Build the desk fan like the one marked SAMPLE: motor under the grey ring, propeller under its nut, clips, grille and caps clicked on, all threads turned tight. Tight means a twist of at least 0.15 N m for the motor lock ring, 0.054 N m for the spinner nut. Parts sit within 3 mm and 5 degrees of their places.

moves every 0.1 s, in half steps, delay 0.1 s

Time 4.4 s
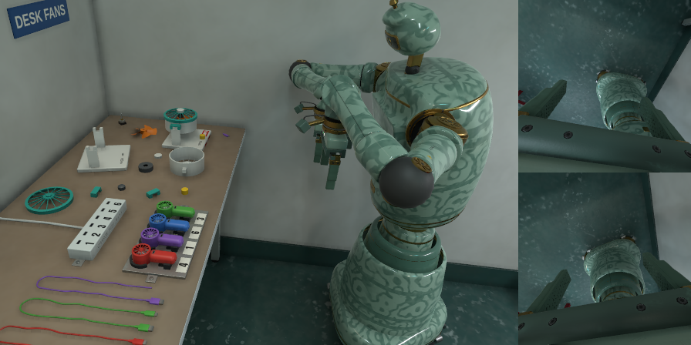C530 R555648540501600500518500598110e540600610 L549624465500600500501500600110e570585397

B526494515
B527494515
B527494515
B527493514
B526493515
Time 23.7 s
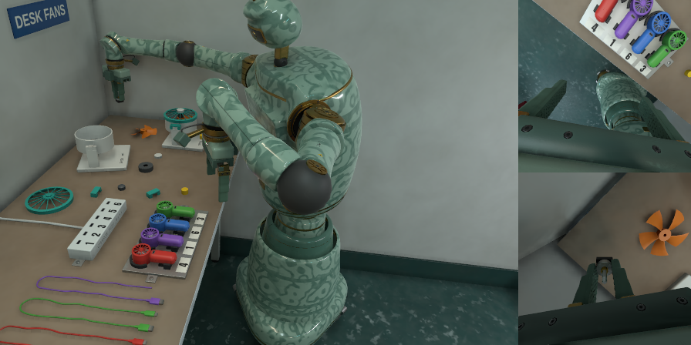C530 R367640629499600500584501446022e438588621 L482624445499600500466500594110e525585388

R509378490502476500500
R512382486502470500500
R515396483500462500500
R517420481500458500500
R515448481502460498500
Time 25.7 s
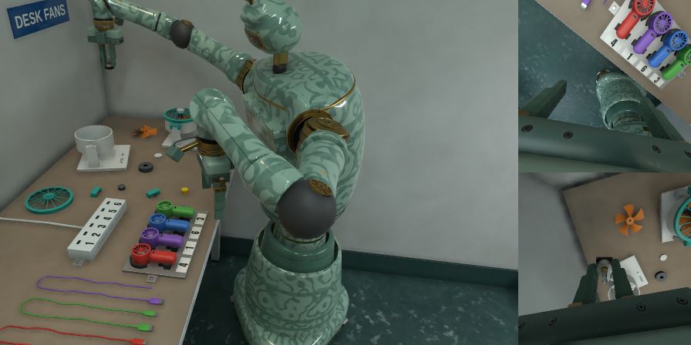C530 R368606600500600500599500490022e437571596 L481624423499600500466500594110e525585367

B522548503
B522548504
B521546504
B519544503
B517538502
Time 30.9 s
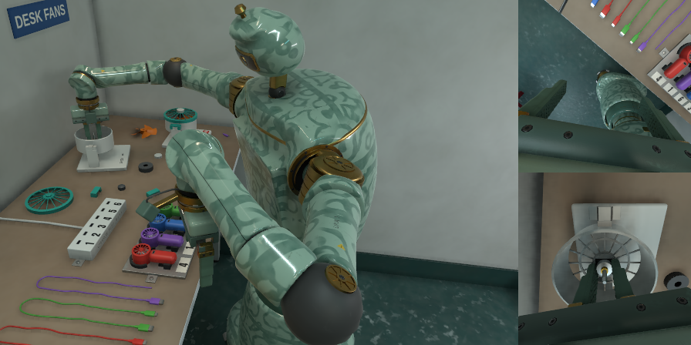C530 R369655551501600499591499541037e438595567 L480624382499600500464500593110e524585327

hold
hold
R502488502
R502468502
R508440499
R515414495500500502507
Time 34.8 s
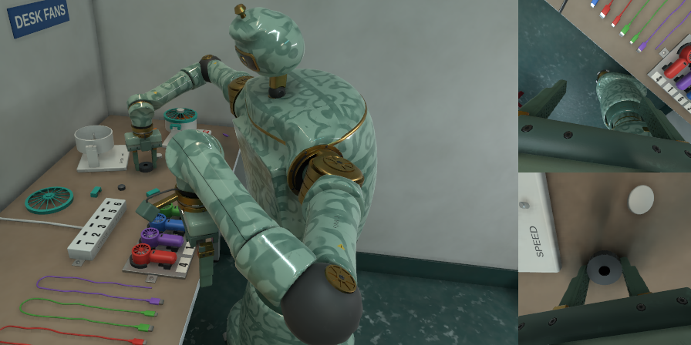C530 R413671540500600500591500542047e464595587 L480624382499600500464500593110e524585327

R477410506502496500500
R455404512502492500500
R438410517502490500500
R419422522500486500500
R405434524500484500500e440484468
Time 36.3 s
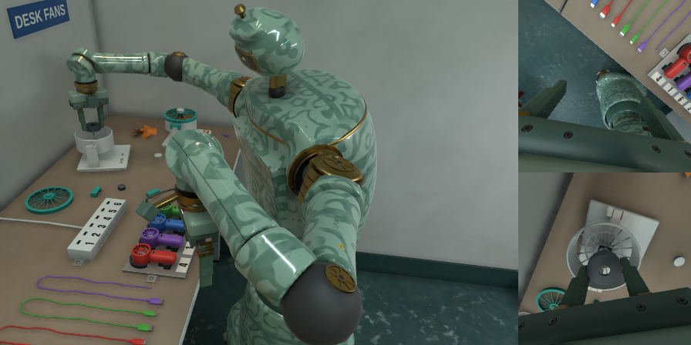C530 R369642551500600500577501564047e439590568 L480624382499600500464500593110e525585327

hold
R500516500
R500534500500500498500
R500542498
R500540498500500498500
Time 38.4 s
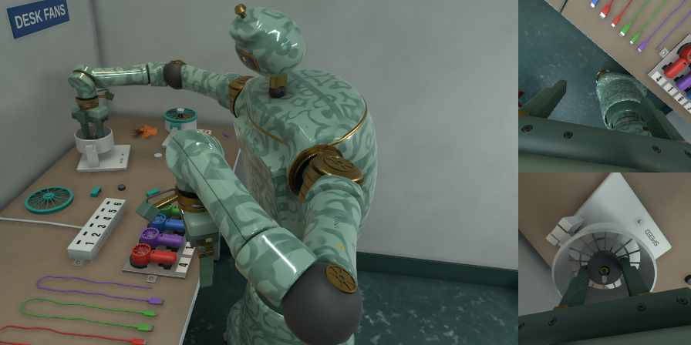C530 R369655551501600500586499449047e438597567 L480624382499600500464500593110e524585327

R502502500500614500500
R502502500500612500500
R502502500500612498500
R502502500498612498500
R502502500498612498500
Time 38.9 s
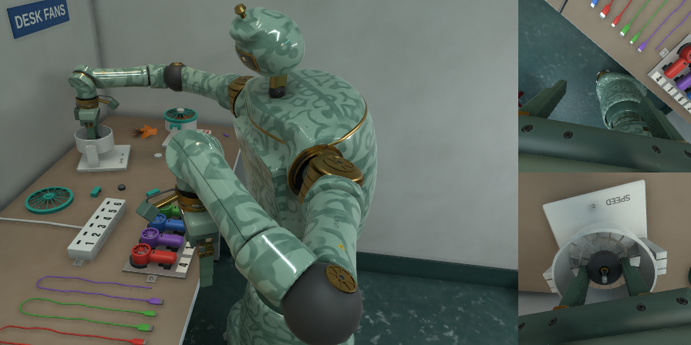C530 R368655551501600501501501400047e438599567 L480624382499600500464500593110e524585327

R502502500498612498500
R502502498498612498500
R502502498500612498500
R502502498500610498500
R502502498500612500500
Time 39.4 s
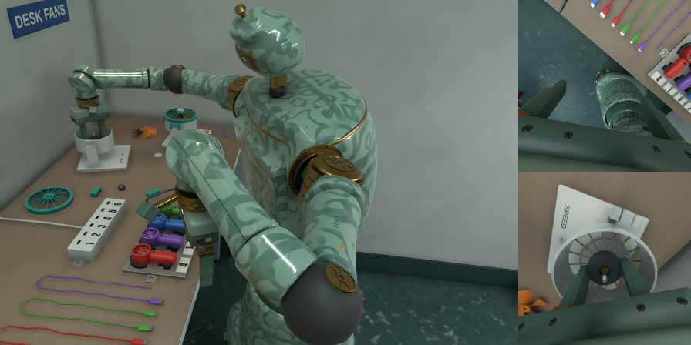C530 R369655551501600500421501439047e438601567 L480624382499600500464500593110e524585327

R502502498500612500500
R502502498500612498500
R502502498500612498500e502502500
R502502498500604500510
R502502498500568500509
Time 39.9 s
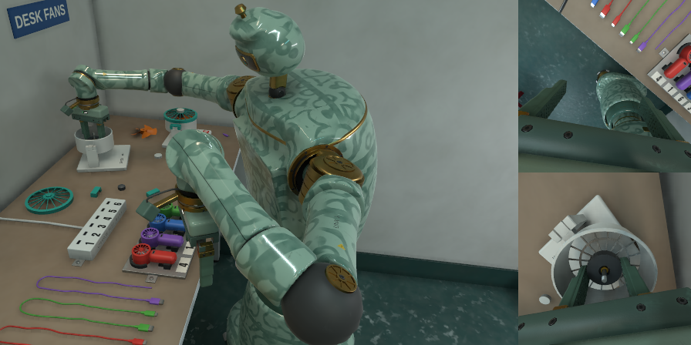C530 R369655551501600500411501545047e438602567 L480624382499600500464500593110e525585327

hold
hold
R502498500500492500500
R500498500500454500500
R500496500498414500500
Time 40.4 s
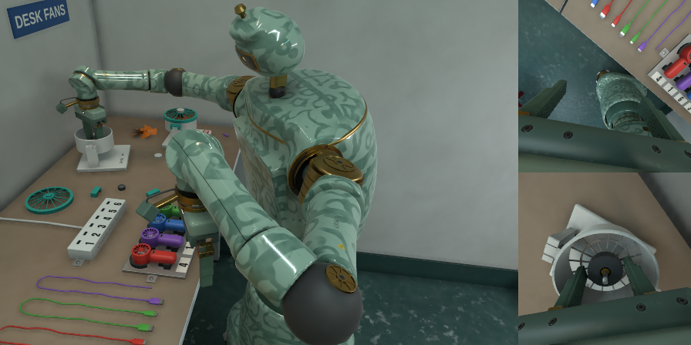C530 R369656551501600500417501556056e438603567 L480624382499600500464500593110e525585327

R500496500498394500500
R500498502500388500500
R500498502500390502500
R500498500498390502500
R502498500498390500500
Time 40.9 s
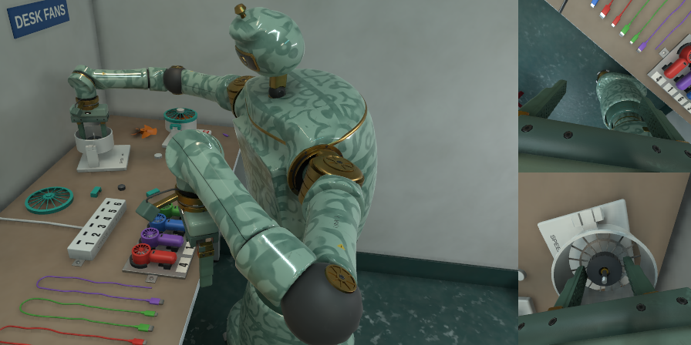C530 R369655551501600500407501463056e438600567 L480624382499600500464500593110e525585327

R502500500500388500500
R500500500500390502500
R500498500498390502500
R500498500498388500500
R500498500500390500500
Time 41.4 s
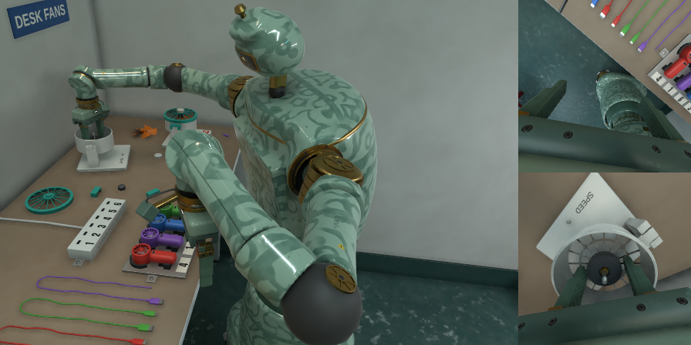C530 R369655551501600499483500401056e438598567 L480624382499600500464500593110e525585327

R500500500500390500500
R502498500498388500500
R502498500498390500500
R502498500498390502500
R500498500498390502500
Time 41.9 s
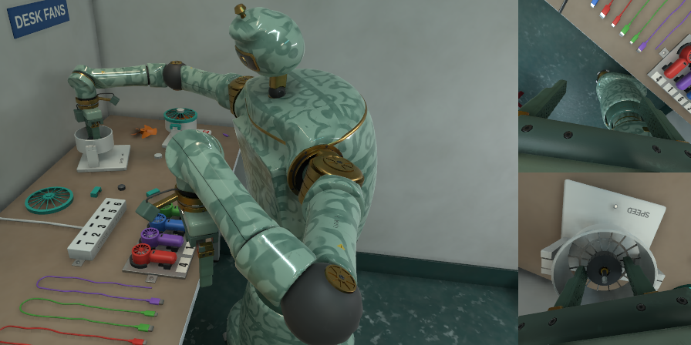C530 R369655551502600500568499427056e438597567 L480624382499600500464500593110e525585327

R500498500500390500500
R502498500500388500500
R502500500498388500500
R502500502498390500500
R500498500500398500500
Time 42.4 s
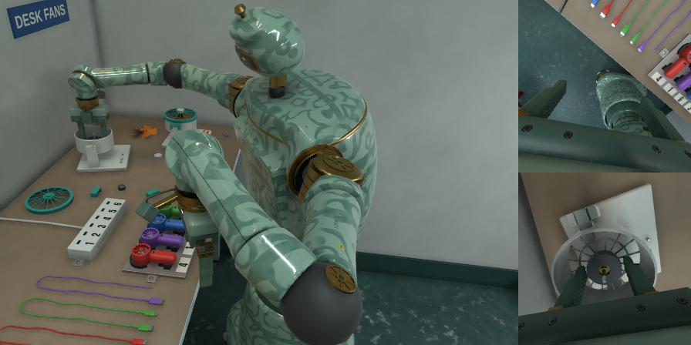C530 R369655551501600500595499530056e438595567 L480624382499600500464500593110e525585327

R500498500500434500500
hold
R502498502500496500500
R502498500500500500482
hold
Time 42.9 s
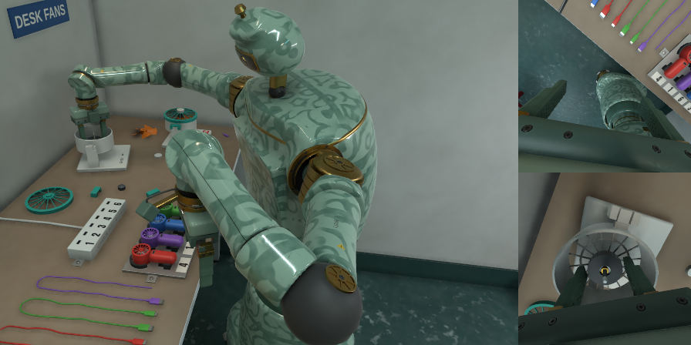C530 R369655551502600500577499564056e438595567 L480624382499600500464500593110e525585327

R500500500
hold
R500500500500508500500
R500500500500546500500
R500502500500586500500
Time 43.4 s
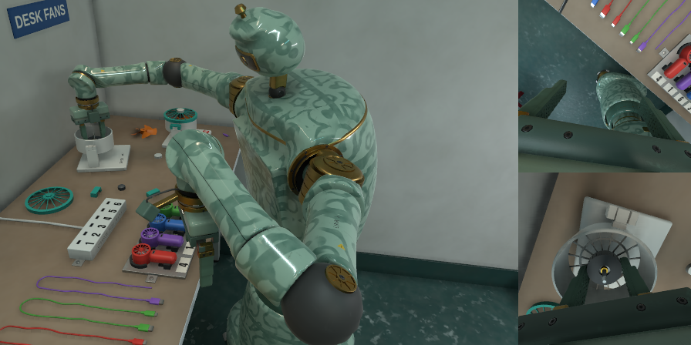C530 R369655551502600500581499559047e438595567 L480624382499600500464500593110e525585327

R500502500500606500500
R500502500502610500500
R500502500502612500500
R500502500502612500500
R500502500500610500500
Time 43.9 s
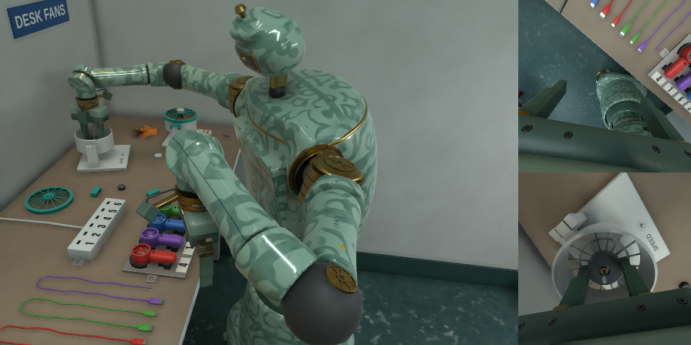C530 R369655551501600500594499466047e438596567 L480624382499600500464500593110e525585327

R502502500500610500500
R502502500502612500500
R502502500502612498500
R502502500502612498500
R502502500500612498500
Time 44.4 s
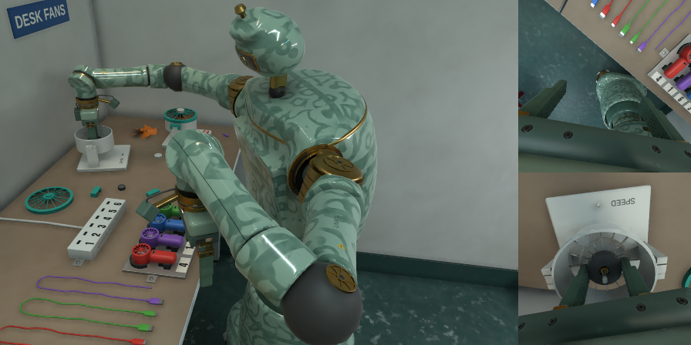C530 R369655551501600500510500400047e438599567 L480624382499600500464500593110e525585327

R502504500500610500500
R502504500500612500500
R502504500500610498500
R502504498500610498500
R502504498500610498500
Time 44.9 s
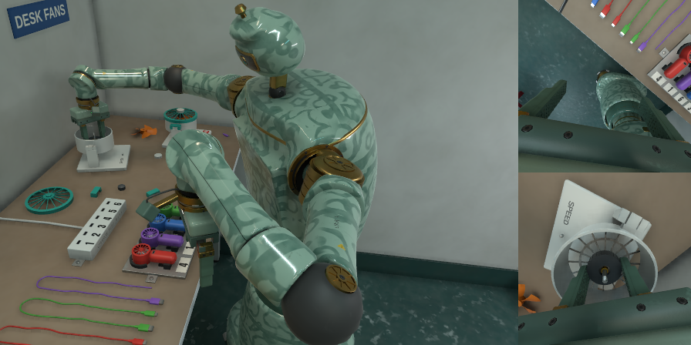C530 R369655551501600500421501439047e438601567 L480624382499600500464500593110e525585327

R502504498500612498500
R502504498500612498500e502502500
R502504498500612498500
R502504498500610498500
R502504498498602498510
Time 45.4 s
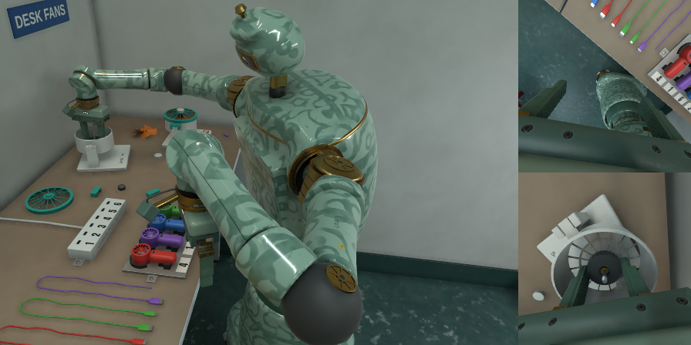C530 R369655551501600501404501527047e438602567 L480624382499600500464500593110e524585327

R502504498498566500509
hold
hold
hold
hold
hold
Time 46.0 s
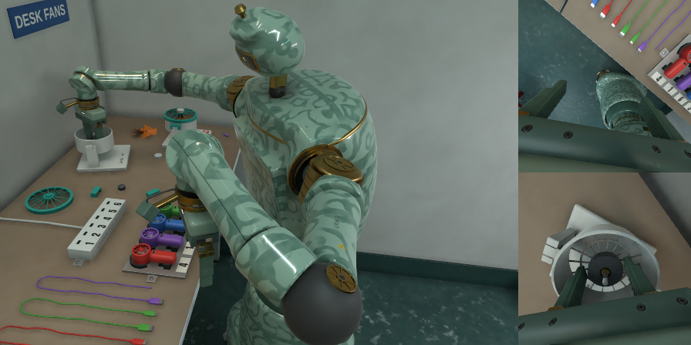C530 R369656551501600500421501561056e438603567 L480624382499600500464500593110e525585327

hold
R500496500500456500500
R500496500500410500500
R500498500500390500500
R500498502498388500500
R500498500498388500500
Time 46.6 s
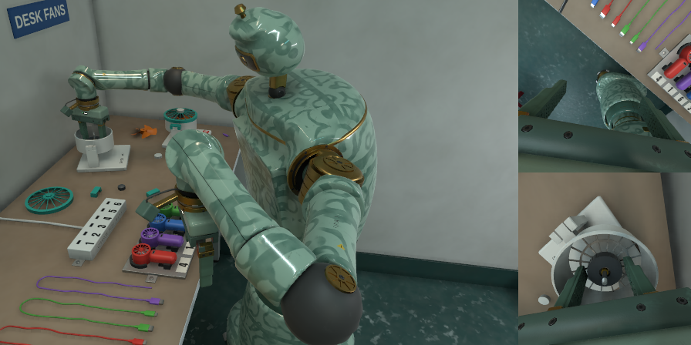C530 R369656551502600500400502504056e438601567 L480624382499600500464500593110e525585327

R500498500498388502500
R502498500498388502500
R502498502500388502500
R500498500500390502500
R500500500500388500500
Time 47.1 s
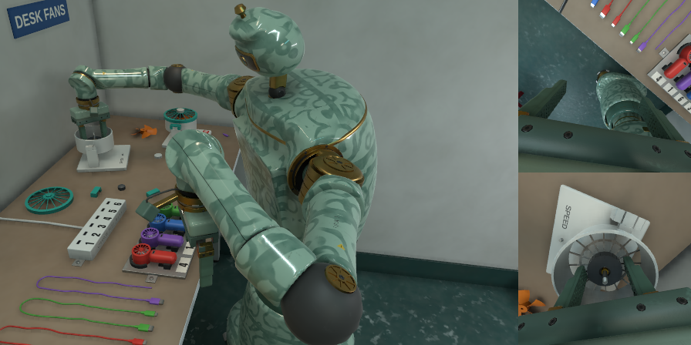C530 R369656551501600500445501417056e438599567 L480624382499600500464500593110e525585327

R500500500498388500500
R500498500498388500500
R502498500498390500500
R502498498498390500500
R500498500498388502500
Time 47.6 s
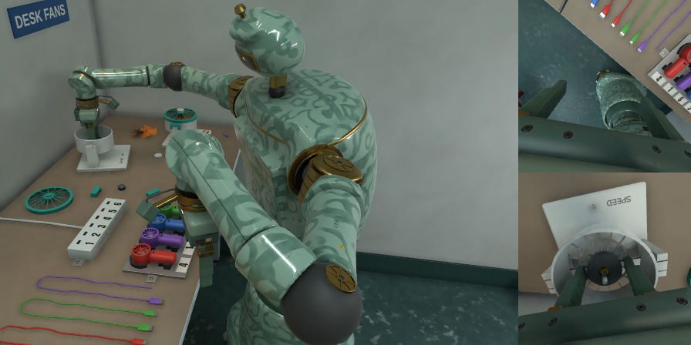C530 R369656551502600500533499406056e438598567 L480624382499600500464500593110e525585327

R500498500498388502500
R502498500500388502500
R502500500500388500500
R502500500500392500500
R500498500498390500500
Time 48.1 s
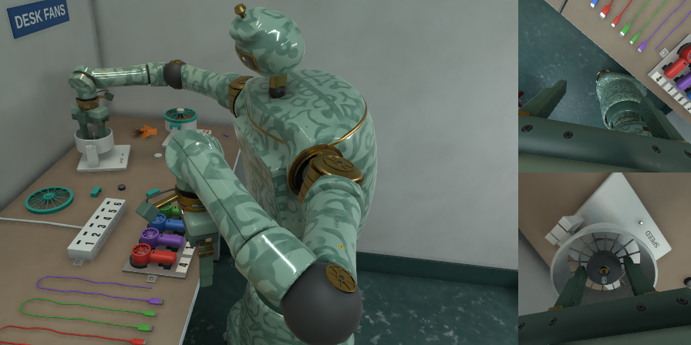C530 R369656551501600500599499489056e438596567 L480624382499600500464500593110e525585327

R500498502498390500500
R500498500498394500500
R502500500500432500500
hold
hold
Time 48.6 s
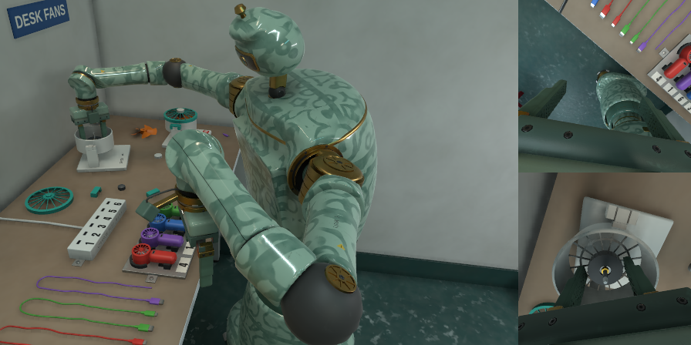C530 R369656551501600500578499563056e438595567 L480624382499600500464500593110e525585327

R500498502500500500482
hold
hold
hold
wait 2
R502500498500544500500
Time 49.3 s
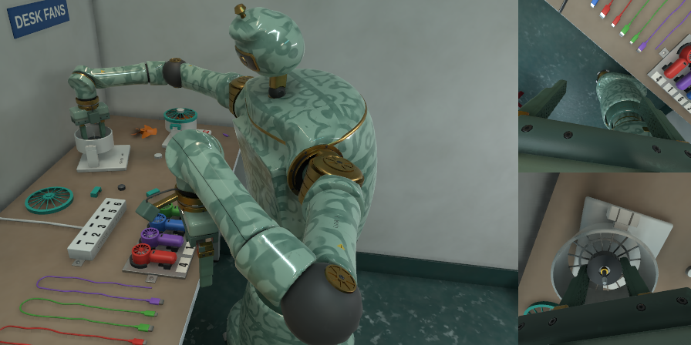C530 R369656551502600500577499564047e438595567 L480624382499600500464500593110e525585327

R502500498500588500500
R500502500500606500500
R500504500502606500500
R500504500502606500500
R500506500502604500500
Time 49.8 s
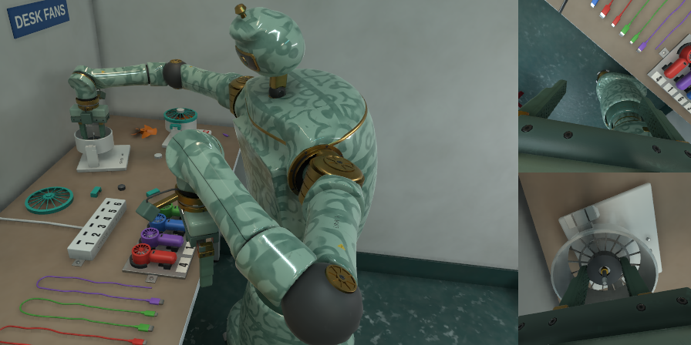C530 R369656551501600499600499499047e438596567 L480624382499600500464500593110e525585327

R502506500502606500500
R502506500502608500500
R502506500502608498500
R502506500502606498500
R502506500502606500500
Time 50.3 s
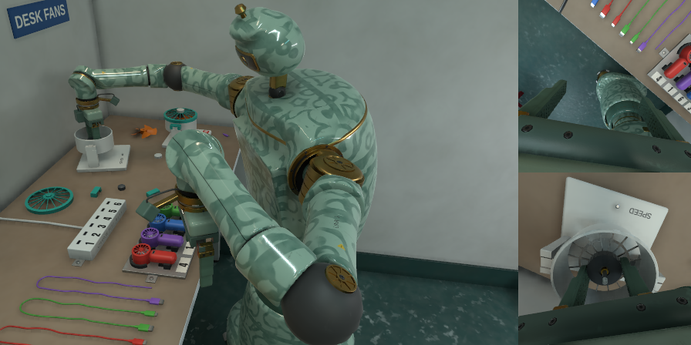C530 R369656551501600500546499411047e438598567 L480624382499600500464500593110e524585327

R502506500500608500500
R502506500500608498500
R502506500500606498500
R502506500500604498500
R502506500500602498500
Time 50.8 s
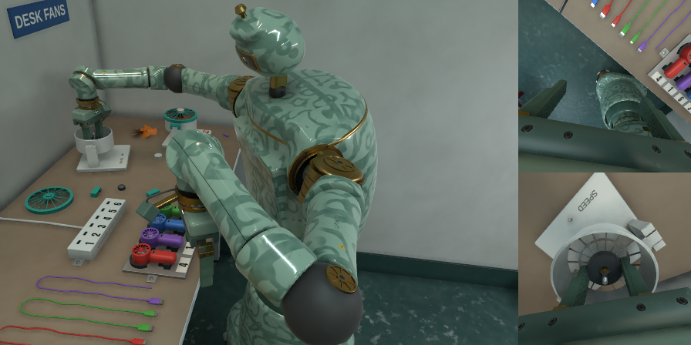C530 R368656551501600500460500408047e438600567 L480624382499600500464500593110e525585327

R502506500500580498500
R502506500500552498500
R502506498500540498500
R502506498500538498500
R502506498500538498500e502500500
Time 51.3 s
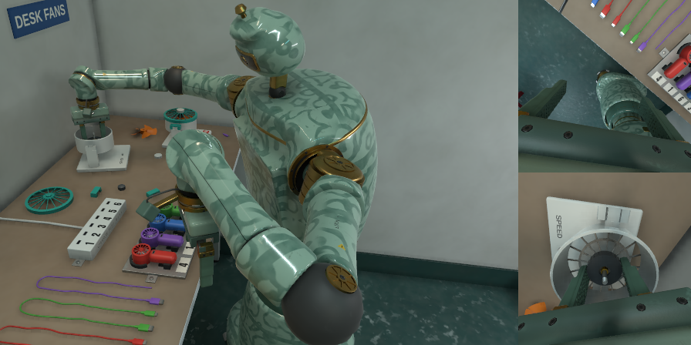C530 R369656551501600500411501455047e438601567 L480624382499600500464500593110e524585327

R502506500500538498500
R502506500498536498500
R502506500498538498500
R502506498500538498500
R502506498500536498500
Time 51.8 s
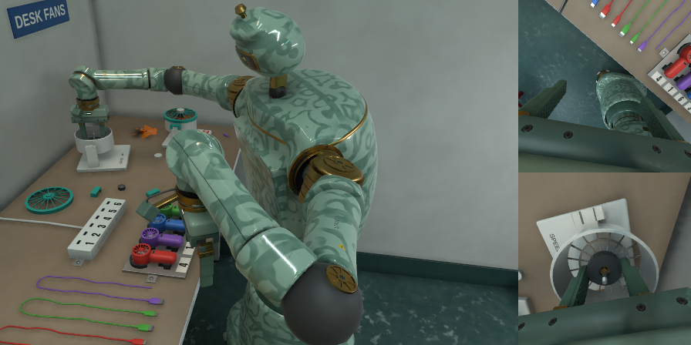C530 R369656551501600500401501485047e438601567 L480624382499600500464500593110e525585327

R502506498500536500500
R502506498500538500500
R502506498500538498500
R502506498500536498500
R502506498500538498500
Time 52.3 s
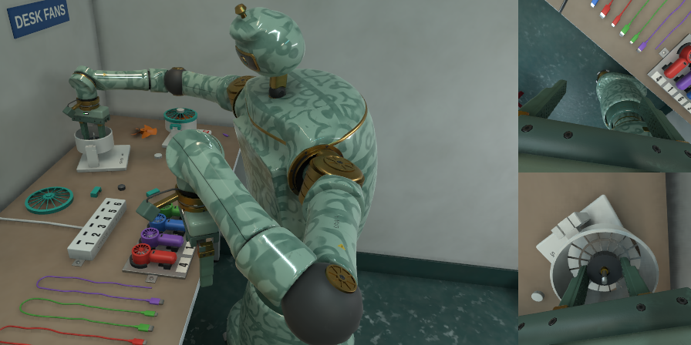C530 R369656551501600500403501522047e438602567 L480624382499600500464500593110e524585327

R500500500500494500500
hold
hold
hold
hold
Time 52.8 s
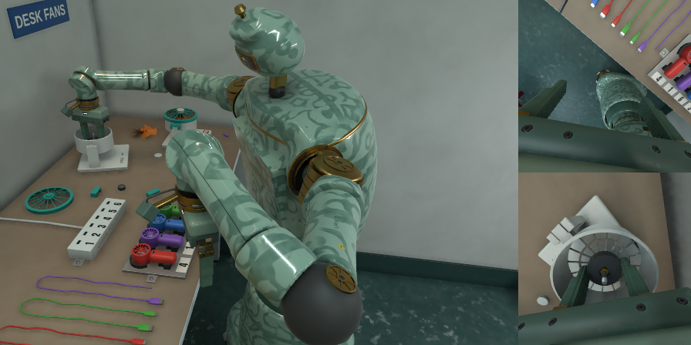C530 R369656551501600500403501524047e438602567 L480624382499600500464500593110e525585327

R502500500500496500513
hold
hold
hold
R500494502
R500474502
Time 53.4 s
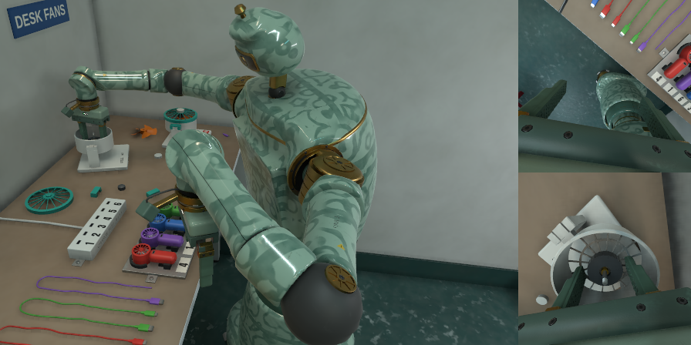C530 R369656551501600500403501522060e438602567 L480624382499600500464500593110e524585327

R503450504500498500500
R506428513500492500500
R513422530500482500494
R525448565500462500500
R538482593500444500491
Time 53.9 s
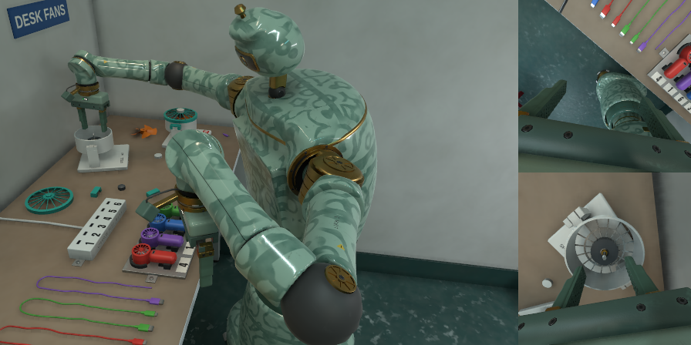C530 R370642554501600500401501516058e439596569 L480624382499600500464500593110e524585327

R545506608500436500500
R545518610500434500496
R545528608500434500500
R544534604500434502495
R544542604500436502500
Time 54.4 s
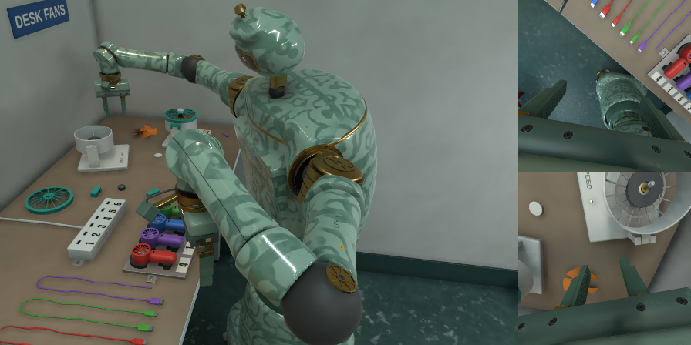C530 R382645584501600500411500455040e455594582 L480624382499600500464500593110e525585327

R541546598500440500500
R535550585502448500500
R528548566500460500497
R517542542500474502500
R510534521500486502500
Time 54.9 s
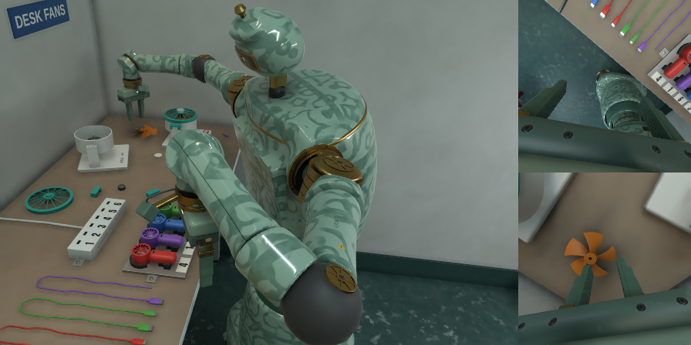C530 R391657606501600500440500420037e459596584 L480624382499600500464500593110e525585327

R504520510
hold
hold
hold
hold
R507510505
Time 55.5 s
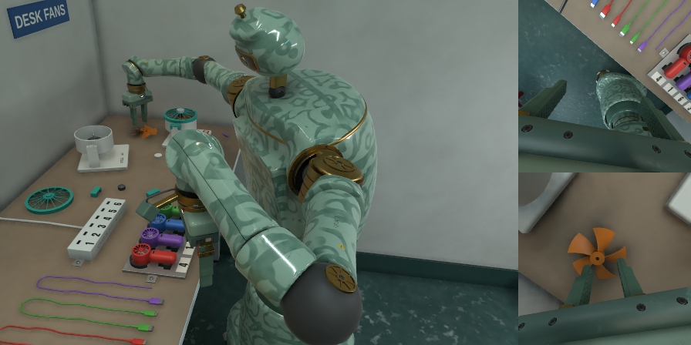C530 R392661608500600500444500417037e459596584 L480624382499600500464500593110e524585327

R512522510
R512528512
R510526510500502500500
R505524505
R502520502
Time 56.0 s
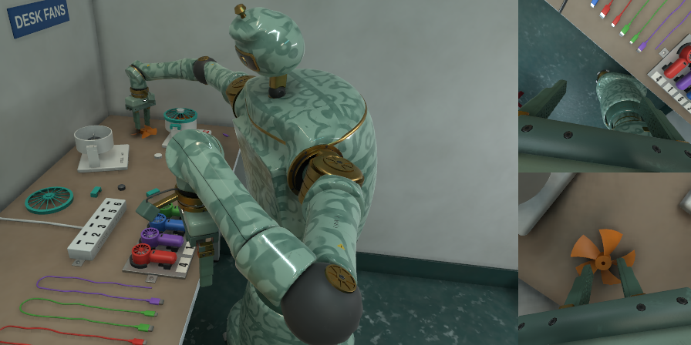C530 R394667611500600500443500418037e460597585 L480624382499600500464500593110e524585327

hold
R502502500
hold
R500500500500500500479
hold
